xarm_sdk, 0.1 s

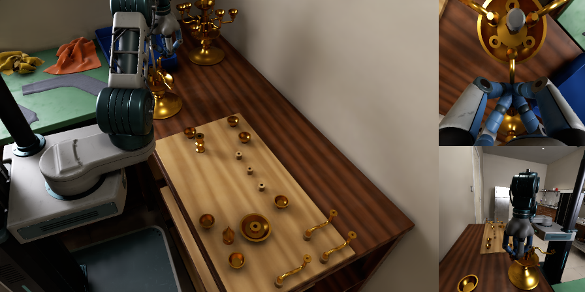R 430 469 186, 1 3 -100, 0 100 3, 1, tips 0 -10 155, 10 0 155, 0 10 155, -10 0 155. Base. Camera 223 -656 853, 24 65 -72, 94 -35 -1
arm.set_servo_cartesian([430.5, 468.9, 185.9, 178.4, 0.8, 179.7])
arm.set_gripper_position(6)
arm.move_thumb(0.0, -10.0, 154.8)
arm.move_index(10.2, 0.0, 154.9)
arm.move_middle(0.0, 10.3, 155.0)
arm.move_ring(-9.9, 0.0, 154.9)
base.move(0.0, 0.0, 0.0)

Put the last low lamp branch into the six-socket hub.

arm.set_servo_cartesian([430.1, 469.3, 180.8, 178.4, 0.8, 179.7])
arm.set_gripper_position(0)
arm.move_thumb(0.0, 14.4, 137.4)
arm.move_index(-26.7, 0.0, 123.4)
arm.move_middle(0.0, -26.0, 123.5)
arm.move_ring(26.5, 0.0, 123.5)
base.move(-0.1, 0.0, 0.0)
